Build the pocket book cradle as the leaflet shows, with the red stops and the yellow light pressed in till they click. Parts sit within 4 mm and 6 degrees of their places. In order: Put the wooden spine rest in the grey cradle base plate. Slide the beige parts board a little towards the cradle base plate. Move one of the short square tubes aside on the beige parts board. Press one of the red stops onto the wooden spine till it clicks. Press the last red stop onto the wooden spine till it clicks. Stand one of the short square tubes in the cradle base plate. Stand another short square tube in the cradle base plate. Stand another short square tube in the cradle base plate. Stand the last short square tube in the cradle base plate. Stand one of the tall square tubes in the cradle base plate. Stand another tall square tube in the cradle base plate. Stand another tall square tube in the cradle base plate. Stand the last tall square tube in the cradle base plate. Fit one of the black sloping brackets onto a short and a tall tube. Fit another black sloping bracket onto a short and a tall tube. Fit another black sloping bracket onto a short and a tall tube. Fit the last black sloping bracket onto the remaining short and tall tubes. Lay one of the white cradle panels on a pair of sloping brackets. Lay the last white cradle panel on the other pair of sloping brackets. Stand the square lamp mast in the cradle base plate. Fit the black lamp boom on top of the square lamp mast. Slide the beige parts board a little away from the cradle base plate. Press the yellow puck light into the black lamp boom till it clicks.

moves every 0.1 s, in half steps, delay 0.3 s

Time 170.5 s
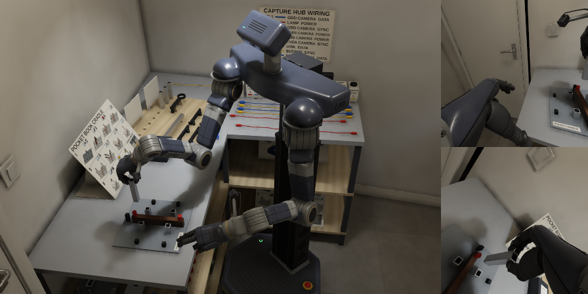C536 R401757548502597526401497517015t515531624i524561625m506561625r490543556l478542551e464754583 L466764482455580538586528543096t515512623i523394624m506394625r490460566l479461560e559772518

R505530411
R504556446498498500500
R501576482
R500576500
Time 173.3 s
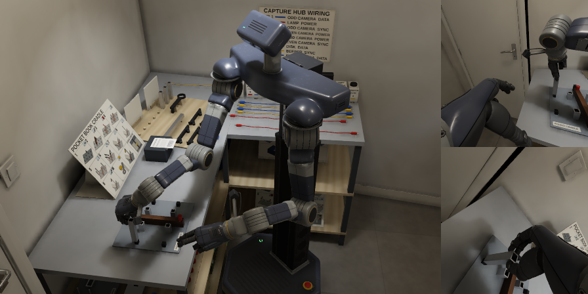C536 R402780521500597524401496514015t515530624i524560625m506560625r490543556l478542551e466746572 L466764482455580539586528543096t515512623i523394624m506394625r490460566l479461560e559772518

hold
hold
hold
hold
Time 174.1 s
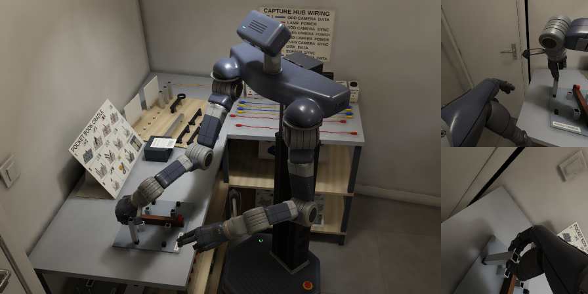C536 R402780521500597525401497514015t515530624i524560625m506560625r490543556l478542551e466746572 L466764482455580539586528543096t515512623i523394624m506394625r490460566l479461560e559772518

hold
Rt501517495m500493497
hold
hold
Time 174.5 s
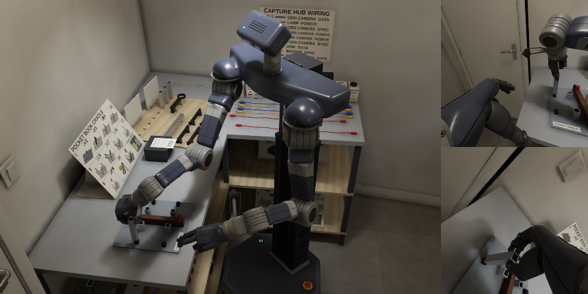C536 R402779521500597525401497514015t515530624i524560625m506560625r490543556l478542551e466746572 L466764482455580539586528543096t515512623i523394624m506394625r490460566l479461560e559772518

R500498502500500498500
R500498502499498496500
R501500504
R501502504500500498500
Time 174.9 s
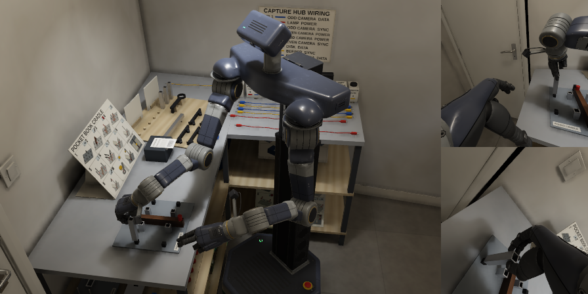C536 R402779521500597525401497514015t515530624i524560625m506560625r490543556l478542551e466746572 L466764482455580539586528543096t515512623i523394624m506394625r490460566l479461560e559772518

R500504502
R500506502
R501508504
R501508504
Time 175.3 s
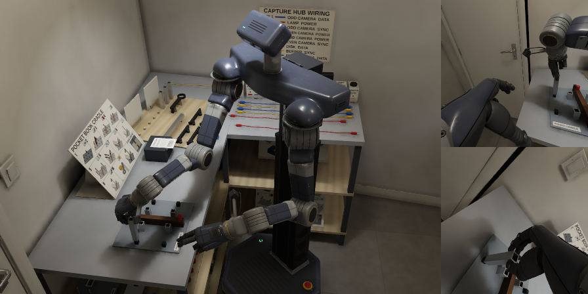C536 R402779521502597525401499514015t515530624i524560625m506560625r490543556l478542551e466746572 L466764482455580539586528543096t515512623i523394624m506394625r490460566l479461560e559772518

R500508502
R502510502
R502508502
R500508502
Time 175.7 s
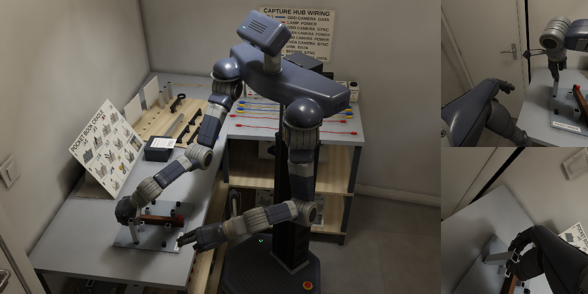C536 R402781521502597525401499514015t515530624i524560625m506560625r490543556l478542551e466746572 L466764482455580539586528543096t515512623i523394624m506394625r490460566l479461560e559772518

R501508504
R501508504
R500508502
R500508502
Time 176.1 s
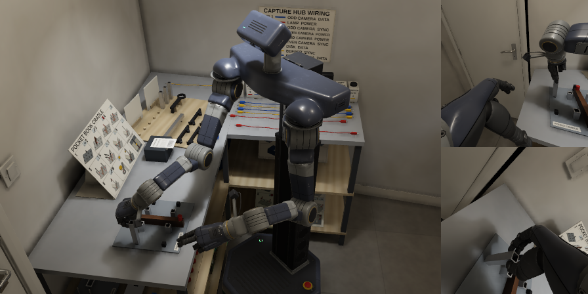C536 R402784521502597524401499514015t515530624i524560625m506560625r490543556l478542551e466747572 L466764482455580539586528543096t515512623i523394624m506394625r490460566l479461560e559772518

R503504504
R503502504
Rt503517495i499494498m500493498
hold
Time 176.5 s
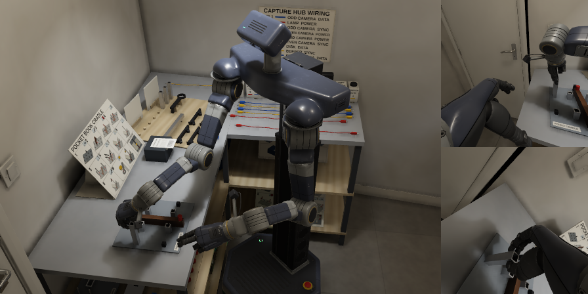C536 R402785521502597524401499514015t514530624i524560625m506560625r490543556l478542551e466747573 L466764482455580539586528543096t515512623i523394624m506394625r490460566l479461560e559772518

Rt502513496i499495498m500495498
Rt500504499i500498499m500498499
Rt500499500i500501500m500501500
Rt500498500i500502500m500502500
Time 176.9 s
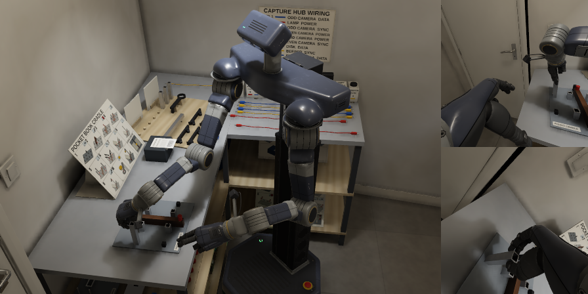C536 R402785521502597524401499514016t515530624i524561624m507560625r490543556l478542551e466747573 L466764482455580539586528543096t515512623i523394624m506394625r490460566l479461560e559772518

Rt500497500i500503500m500503500
Rt500496500i500504500m500504500
Rt500495500i500506501m500507500r500498504l500499502
Rt500497500r500499503l500498505
Ri500504500r500498507l500499504
Ri500502500r500499504
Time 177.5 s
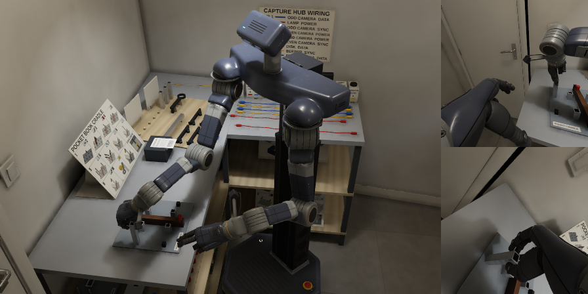C536 R402786521503597525401499514023t514526624i524564625m507564625r490543556l478542551e466747573 L466764482455580539586528543096t515512623i523394624m506394625r490460566l479461560e559772518

R500494502r500500504l500500502
R500474502r500500502
R501450506t501497500i500504500m500504500r500500502l500500502
R497444527r500500502
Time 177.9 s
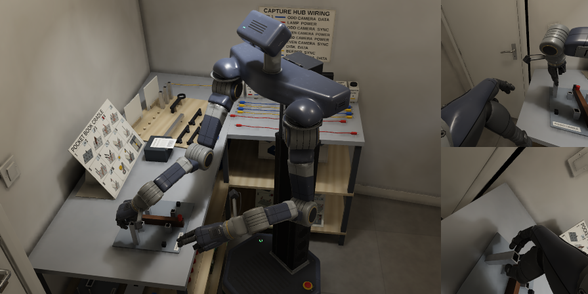C536 R402786521502597524401499514031t514523624i524569625m507569625r490541562l478540556e467747573 L466764482455580539586528543096t515512623i523394624m506394625r490460566l479461560e559772518

R492452553502500500500i500503500r500500502l501500502
R485472580504502497500t500499500r500499501
R481490600506502497500r500499501
R478500608508502498500l500499501
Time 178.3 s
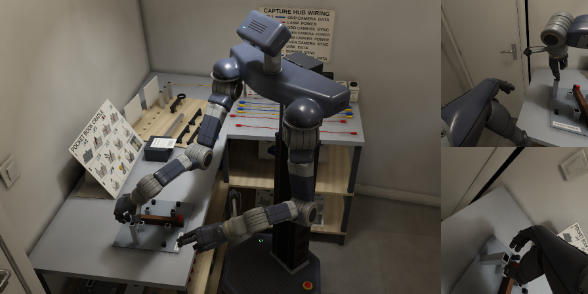C536 R402777523502597524401499514036t515521624i524573625m507572625r490541565l478540558e466747573 L466764482455580539586528543096t515512623i523394624m506394625r490460566l479461560e559772518

R478500608508504498500
R480498606506504499500
R482500605506504499500
R480500606506502499500
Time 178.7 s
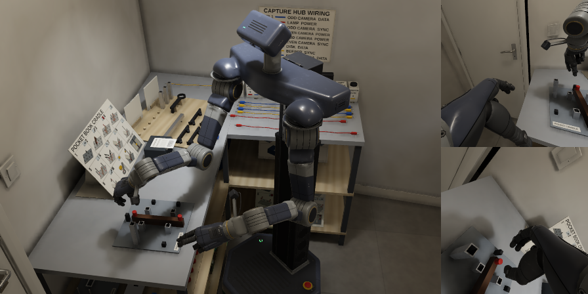C536 R399774540504596527401500515038t515520624i524573625m507573625r490540566l479540559e465755583 L466764482455580539586528543096t515512623i523394624m506394625r490460566l479461560e559772518

R480500606506502499500
R480500606506504499500
R480500606508504498500
R480500606508502498500
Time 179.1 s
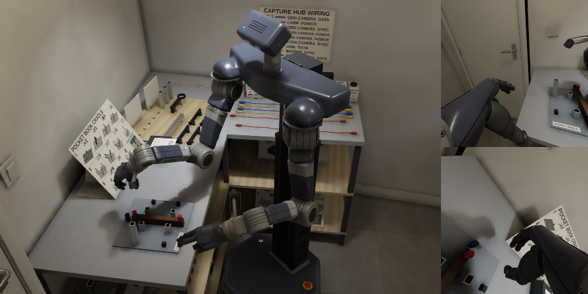C536 R394774566506595531401500517038t515520624i524573625m507573625r490540566l478539560e466761594 L466764482455580539586528543096t515512623i523394624m506394625r490460566l479461560e559772518

R482500605506502499500
R484498605506502499500
R486498607506504499500
R486500607506504499500
